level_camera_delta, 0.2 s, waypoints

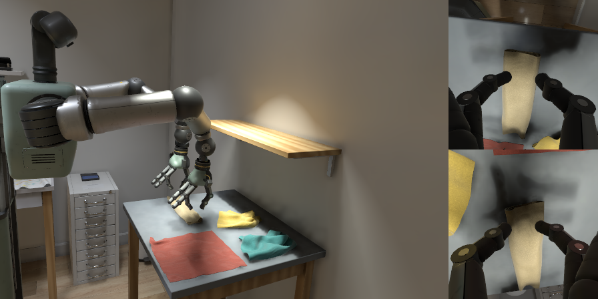R -73 489 1154, -9 99 -5, -87 -10 -48, 30, tips 0 -25 145, 23 101 131, 0 23 147, -23 102 130. L -179 488 1354, -8 100 -4, 87 9 49, 30, tips 0 25 145, 23 -103 129, 0 -23 147, -23 -102 130. Base. Camera 560, 2 22 98, 100 -7 0

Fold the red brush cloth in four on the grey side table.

R492494485501501499499t500500500i500502498m500500500r500500500 L495494485500501499499t500500500i500500500m500500500r500500500 B500500500
